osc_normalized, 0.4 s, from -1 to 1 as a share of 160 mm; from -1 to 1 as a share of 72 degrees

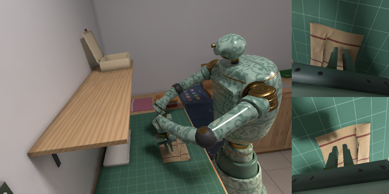R 467 -96 840, -18 1 -98, -98 6 18, 14. L 485 88 840, -18 -1 -98, 98 -6 -18, 14. Base. Camera 589 902 1606, -1 -90 -43, -99 7 -13

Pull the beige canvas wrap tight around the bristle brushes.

[0.271, -0.024, 0.003, -0.008, -0.120, 0.000, 0.75, 0.253, -0.013, 0.007, -0.005, -0.121, 0.007, 0.75, 0.000, 0.000, 0.000]
